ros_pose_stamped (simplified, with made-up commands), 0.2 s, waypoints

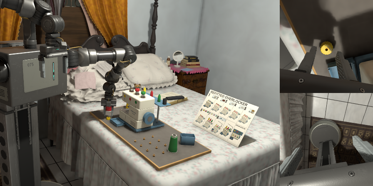R 371 -110 1222, 0 0 -100, 0 -100 0, 110. L 116 581 742, 0 0 -100, 79 61 0, 43. Base. Camera 1323 -886 1529, -51 80 -30, 83 56 7
right_pose: {position: {x: 0.3712, y: -0.1104, z: 1.2224}, orientation: {x: -1.000, y: 0.000, z: 0.000, w: 0.000}}
right_gripper: {position: 0.1100}
left_pose: {position: {x: 0.1159, y: 0.5814, z: 0.7417}, orientation: {x: 0.439, y: 0.898, z: 0.000, w: 0.002}}
left_gripper: {position: 0.0427}
base: {forward: 0.0000, left: 0.0000, turn_left: 0.000}

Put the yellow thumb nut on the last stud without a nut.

right_pose: {position: {x: 0.3713, y: -0.1099, z: 1.2225}, orientation: {x: -1.000, y: 0.000, z: 0.000, w: 0.000}}
left_pose: {position: {x: 0.1160, y: 0.5816, z: 0.7178}, orientation: {x: 0.439, y: 0.898, z: -0.001, w: 0.002}}
base: {forward: 0.0001, left: 0.0000, turn_left: 0.000}
